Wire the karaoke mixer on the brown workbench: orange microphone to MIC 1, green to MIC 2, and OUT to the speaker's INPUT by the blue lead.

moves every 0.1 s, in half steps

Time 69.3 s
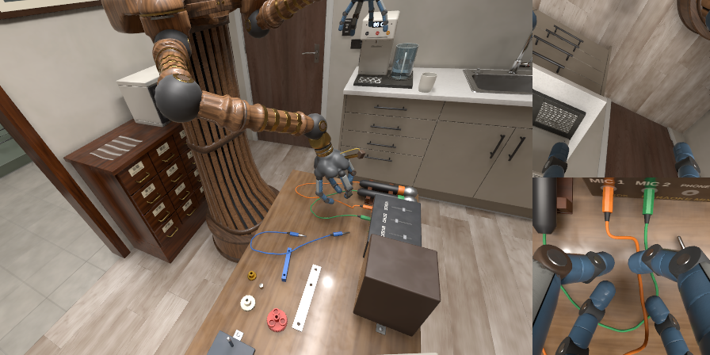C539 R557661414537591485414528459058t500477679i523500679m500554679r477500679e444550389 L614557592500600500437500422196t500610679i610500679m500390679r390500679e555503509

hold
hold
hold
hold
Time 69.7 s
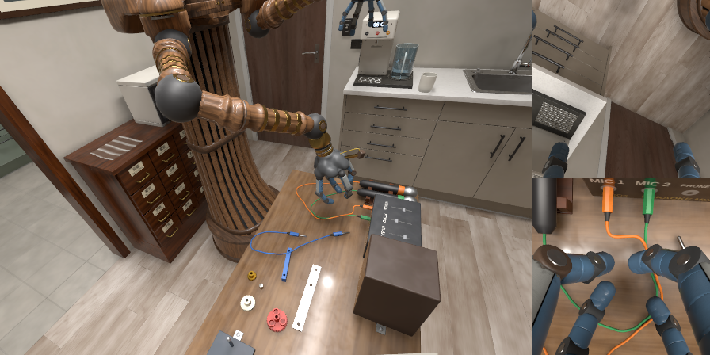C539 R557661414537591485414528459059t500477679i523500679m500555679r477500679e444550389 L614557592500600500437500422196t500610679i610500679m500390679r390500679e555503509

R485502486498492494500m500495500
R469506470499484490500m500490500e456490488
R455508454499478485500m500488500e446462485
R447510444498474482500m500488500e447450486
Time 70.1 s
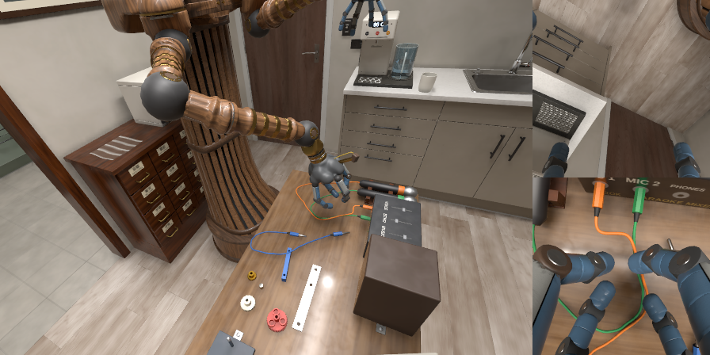C539 R552662408545589488420533450051t500477679i523500679m500547679r477500679e436546387 L614557592500600500437500422196t500610679i610500679m500390679r390500679e555503509

R441512440497470480500m500487500e446448489
R441512438497468478500m500487500e449452492
R443512439497470480500m500487500e458466495
R445510445498472482500i499500500m500490500e461486496
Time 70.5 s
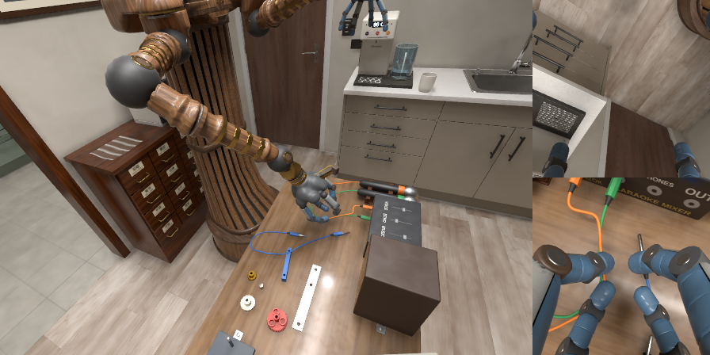C539 R541664394560580498440543433036t500477679i523500679m500532679r477500679e423537384 L614557592500600500437500422196t500610679i610500679m500390679r390500679e555503509

R453510455499478484500t500504498i495500498m500497498r504500498e463496498
R465508465500482487500t500500499i499500500m500494499r499500500e474508498
R480506484t500499500i501500500m500496500
R494496496499498498500t500498501
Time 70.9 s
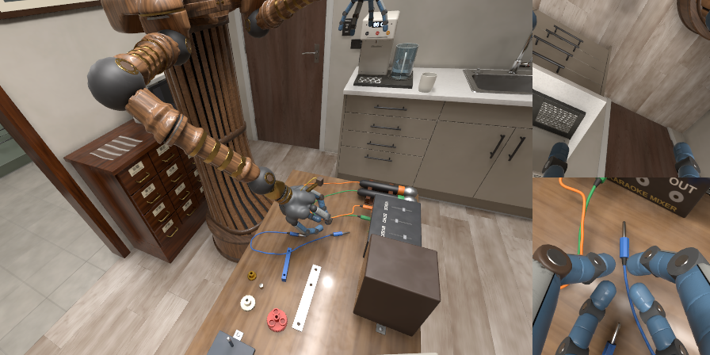C539 R534666386566575506453547425028t500478678i521500678m500526678r478500678e415537384 L614557592500600500437500422196t500610679i610500679m500390679r390500679e555503509

R499498504
hold
R501498502
hold
hold
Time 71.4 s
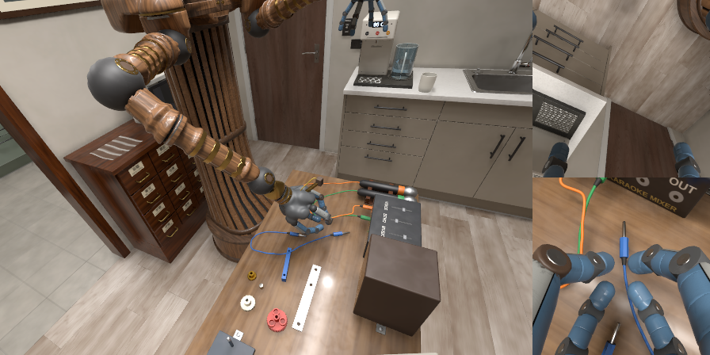C539 R534666386566575506453547425027t500477679i523500679m500523679r477500679e415537384 L614557592500600500437500422196t500610679i610500679m500390679r390500679e555503509

hold
R501498504
hold
hold
hold
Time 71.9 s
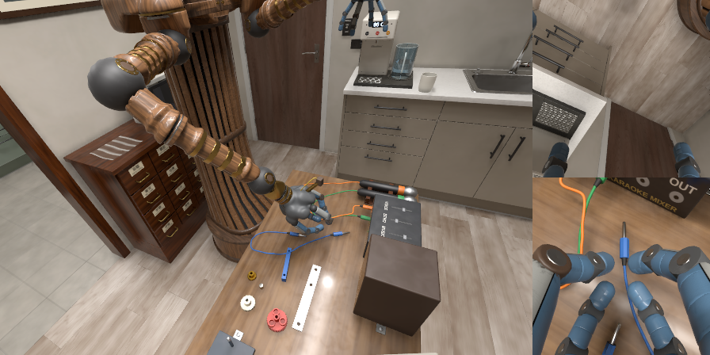C539 R534666386566575506453547425027t500477679i523500679m500523679r477500679e415537384 L614557592500600500437500422196t500610679i610500679m500390679r390500679e555503509

R520512502
R543528502
R556536502
R553538501
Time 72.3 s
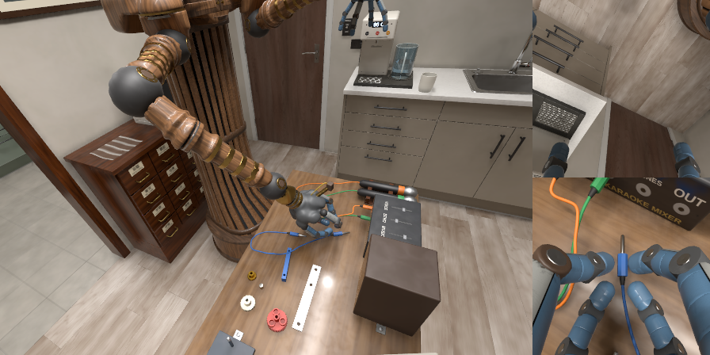C539 R543673386566575506454548425027t500477679i523500679m500523679r477500679e424542384 L614557592500600500437500422196t500610679i610500679m500390679r390500679e555503509

R537536502
R520534504
R509528501
R503524503
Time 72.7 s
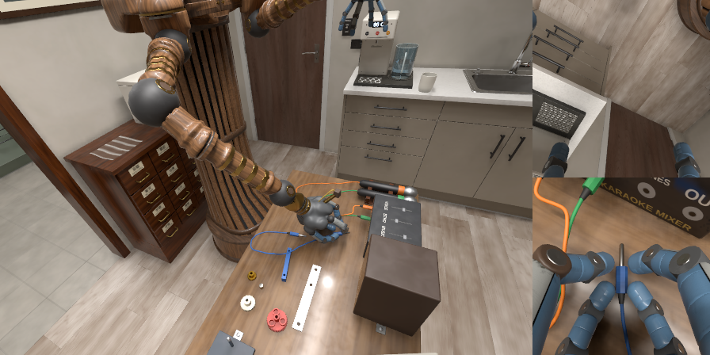C539 R548680386566575506454547425027t500477679i523500679m500523679r477500679e430550386 L614557592500600500437500422196t500610679i610500679m500390679r390500679e555503509

R501518502
R501514504
hold
hold
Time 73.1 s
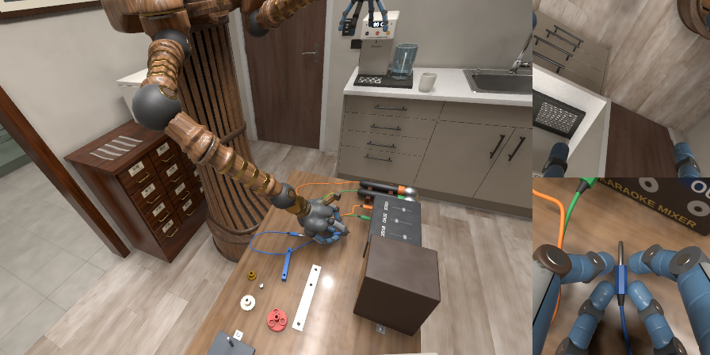C539 R548683386566575506454547425027t500477679i523500679m500523679r477500679e431553386 L614557592500600500437500422196t500610679i610500679m500390679r390500679e555503509

hold
R499502503t500503500i498500500m500497500r502500500
R499506503t500505500i495500500m500495500r504500500
Rt500505500r504501500
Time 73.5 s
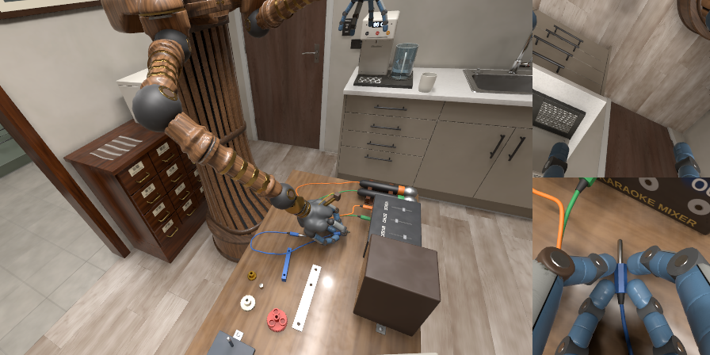C539 R548683386566575506453547425020t500480679i521500679m502520679r479498678e430554386 L614557592500600500437500422196t500610679i610500679m500390679r390500679e555503509

R501504502t500505500i495500500m499502500r498502501
R501502502t500502499i497500498m498497498r502502499
Rt500507495i489500493m498487493r512502494
Rt500513491i481500487m498478487r521502488
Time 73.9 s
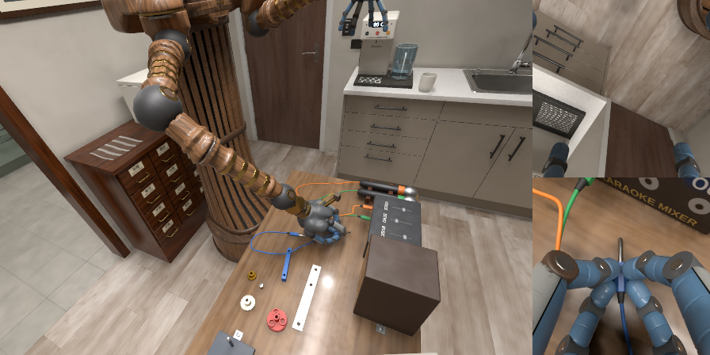C539 R548684386566575506453547425010t500487676i512500675m503516677r482497677e431554386 L614557592500600500437500422196t500610679i610500679m500390679r390500679e555503509

Rt500503497i494500497m498494500r508503499
Rt500486504i509500503m496488493r513505493
Rr513509492
Rt500488503m495487491
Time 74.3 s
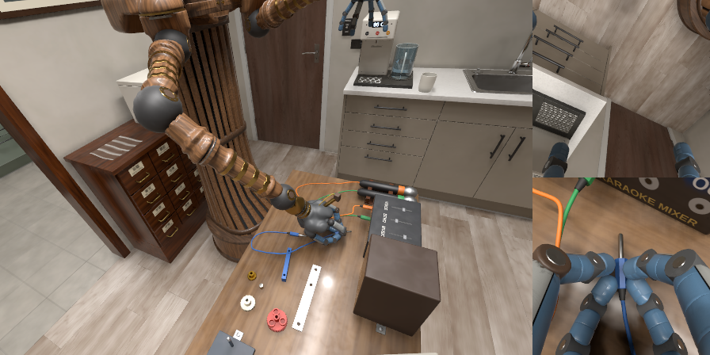C539 R548684386566575506453547425019t500476678i517500676m507514676r487495676e431554386 L614557592500600500437500422196t500610679i610500679m500390679r390500679e555503509

Rt500495501i509500503m493489494r510510494
Ri509500502m492490494r508509495
Ri507500502
hold
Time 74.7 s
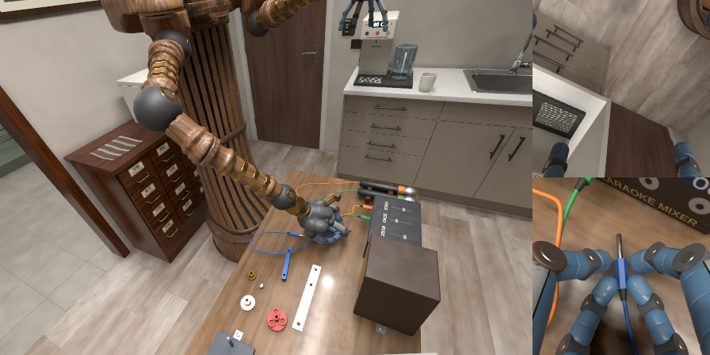C539 R548684386566575506453547425022t500473679i526500678m507514676r486496676e431554386 L614557592500600500437500422196t500610679i610500679m500390679r390500679e555503509

hold
hold
hold
R496488495500506500500
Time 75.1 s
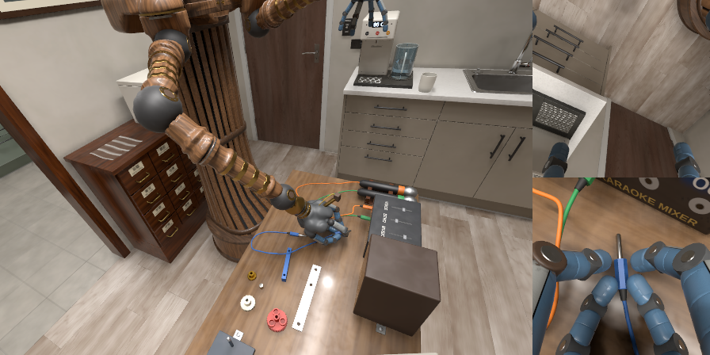C539 R548684386566575505453547425022t500473679i527500679m507514676r486496676e431554386 L614557592500600500437500422196t500610679i610500679m500390679r390500679e555503509

R494476487501512502500
R490466478501516502500e497470497
R488462470501520502500e499470496
R484472455501526502500e495478498
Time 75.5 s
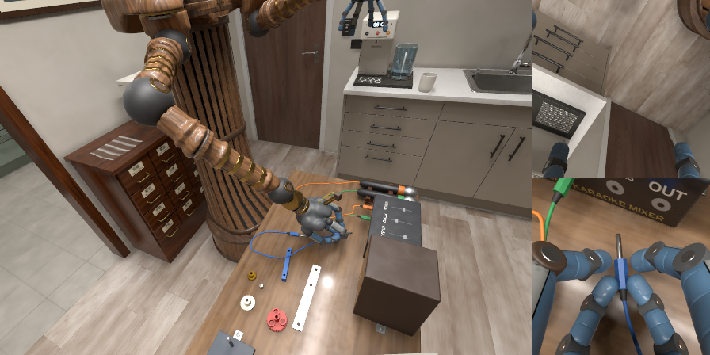C539 R546677380565576497442547433022t500473679i527500679m507514676r486496676e428549385 L614557592500600500437500422196t500610679i610500679m500390679r390500679e555503509

R480482441499530503500
R477490434499530504500
R477496434501530504500
R478496436501530502500
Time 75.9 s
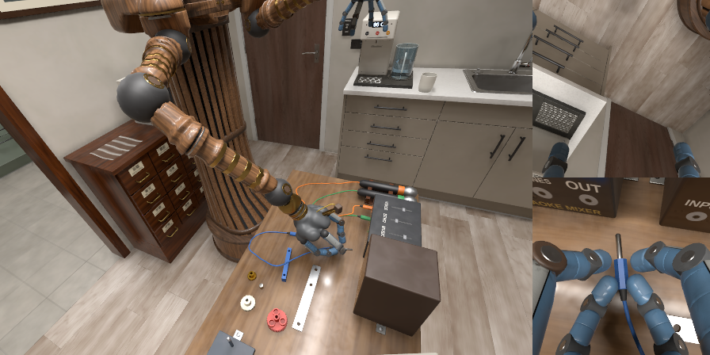C539 R541676364561577482427546449022t500473679i527500679m507514676r486496676e426546385 L614557592500600500437500422196t500610679i610500679m500390679r390500679e555503509

R479496438499528503500
R481494443499524503500e504506501
R484494455499520503500e504508501
R486496465499518503500
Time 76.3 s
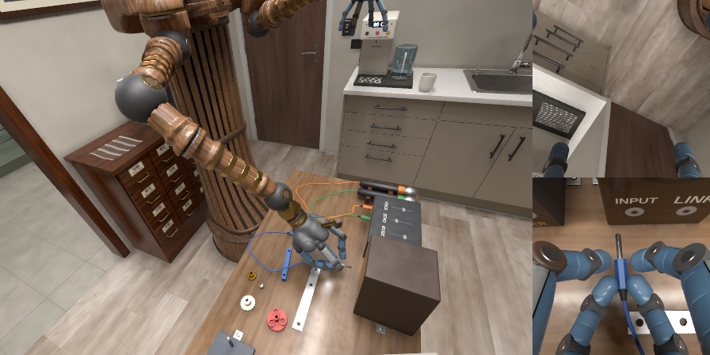C539 R538675353556578473419545461022t500473679i527500679m507514676r486496676e424546385 L614557592500600500437500422196t500610679i610500679m500390679r390500679e555503509

R489498474499514503500
R494498487
R497498499
hold
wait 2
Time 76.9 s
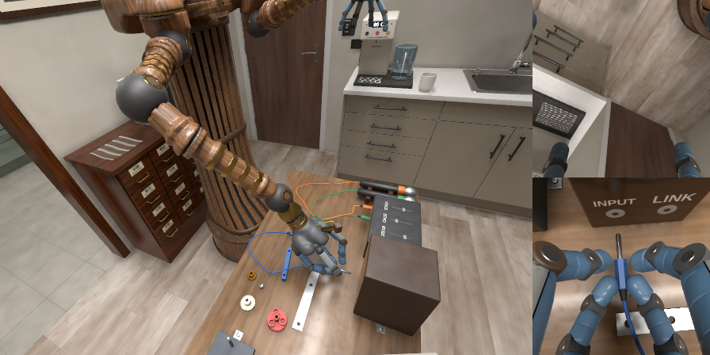C539 R536675349554579469417543466022t500473679i527500679m507514676r486496676e425546385 L614557592500600500437500422196t500610679i610500679m500390679r390500679e555503509

hold
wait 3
R504498501499502498500
R508500499499502496500
R508502499499500496500
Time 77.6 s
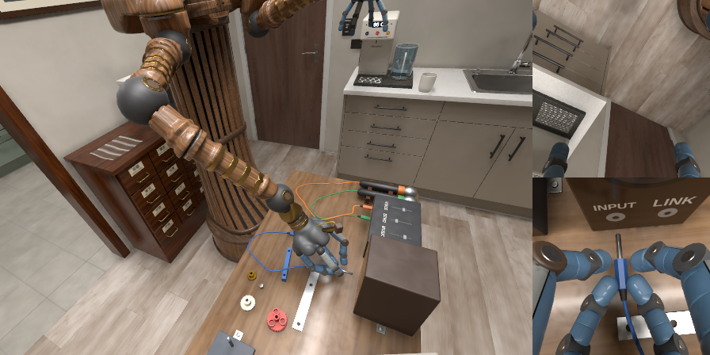C539 R538676348555578469417545466022t500473679i527500679m507514676r486496676e425548385 L614557592500600500437500422196t500610679i610500679m500390679r390500679e555503509

R508500499496500495500
R510498499
R508498499
R511498501
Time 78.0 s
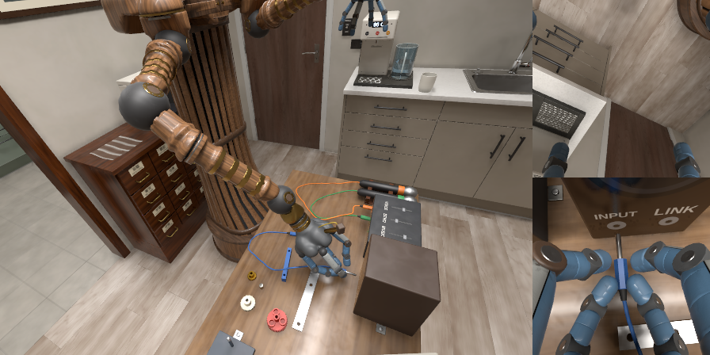C539 R540676347556576468418546466022t500473679i527500679m507514676r486496676e424551385 L614557592500600500437500422196t500610679i610500679m500390679r390500679e555503509

R508498499
R508498497
R508498497
R508496499
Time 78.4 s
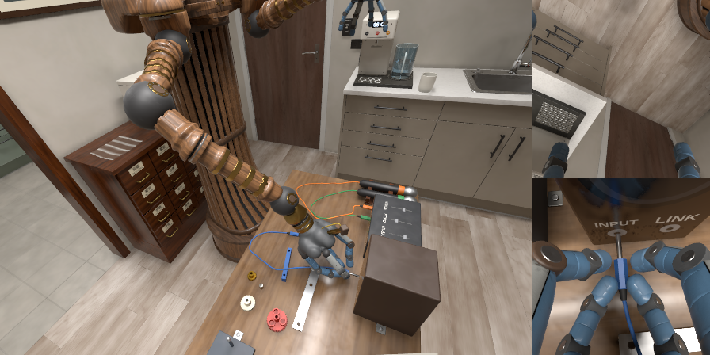C539 R542676346556576468418546466022t500473679i527500679m507514676r486496676e427551385 L614557592500600500437500422196t500610679i610500679m500390679r390500679e555503509

R508496499
R508496499
R508496497
R509496497
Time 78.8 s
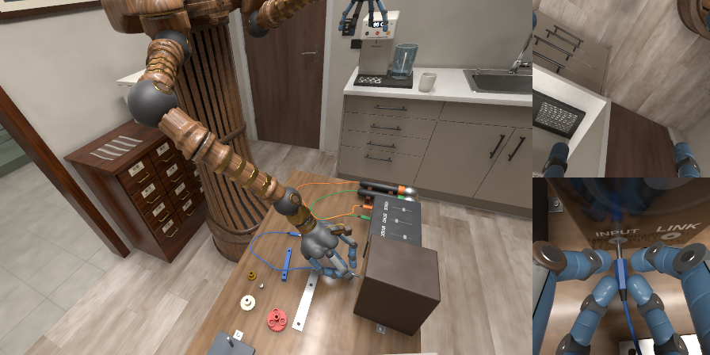C539 R544676345556576468418546466022t500473679i527500679m507514676r485496676e429550386 L614557592500600500437500422196t500610679i610500679m500390679r390500679e555503509

R510496499
R508496499
R509496497
hold
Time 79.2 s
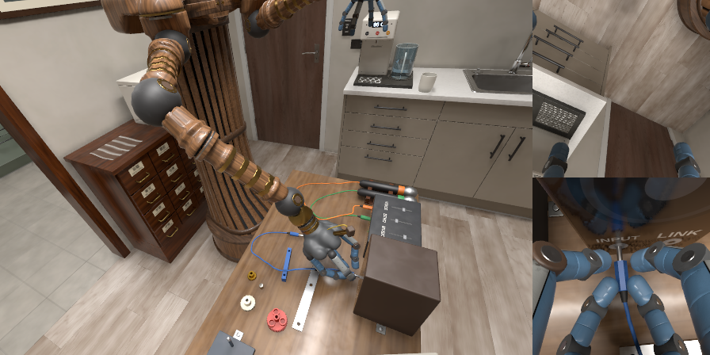C539 R546676345556576468418546466023t500473679i527500679m506516676r485498676e432550386 L614557592500600500437500422196t500610679i610500679m500390679r390500679e555503509

hold
R503498501
hold
hold
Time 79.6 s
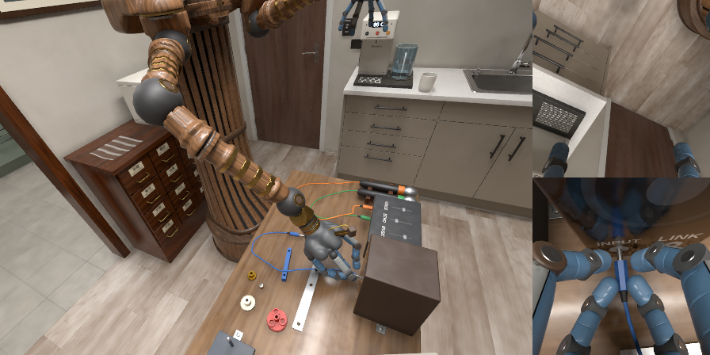C539 R546676344556576468418546466023t500473679i527500679m506516676r485498676e432550386 L614557592500600500437500422196t500610679i610500679m500390679r390500679e555503509

R501496502m497498498r501503498
Rm500506500r494500500
Rr494500500
Rm500506500r494500500
Rm499506500r494500500
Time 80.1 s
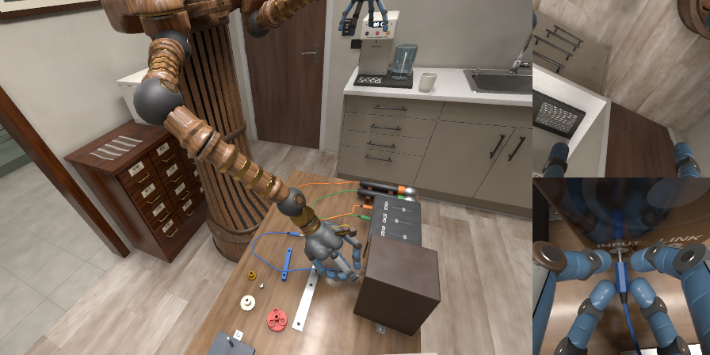C539 R546676344556576468418546466029t500473679i527500679m506521676r479498676e433550386 L614557592500600500437500422196t500610679i610500679m500390679r390500679e555503509

Rm496505501r494501501
Rm495503502r497502502
Rm496500502r500502502
Rr501501502
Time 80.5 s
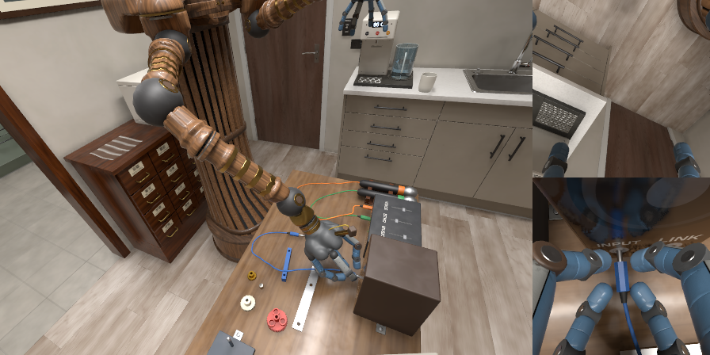C539 R546676344556576468418546466033t500473679i527500679m501526678r474500678e432550386 L614557592500600500437500422196t500610679i610500679m500390679r390500679e555503509

Rm499499501
hold
hold
R491500505499496498500
R486500507499490498500
